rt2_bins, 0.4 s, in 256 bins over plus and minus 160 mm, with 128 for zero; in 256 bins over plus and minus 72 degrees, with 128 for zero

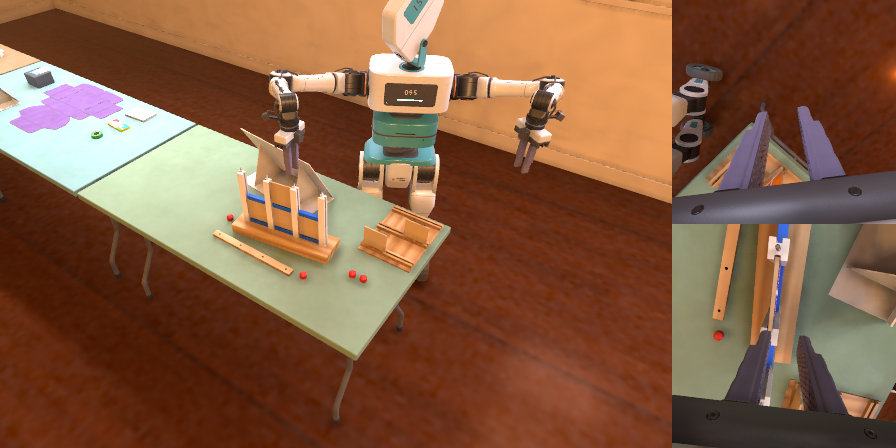R 490 -429 352, 0 -1 -100, -92 39 0, 30. L 430 399 362, 0 0 -100, 92 40 0, 32. Base. Camera 1883 -180 1334, -75 -5 -66, -7 100 1

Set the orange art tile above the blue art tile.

0 126 200 99 129 128 126 196 128 128 128 128 128 128 192 128 128 128
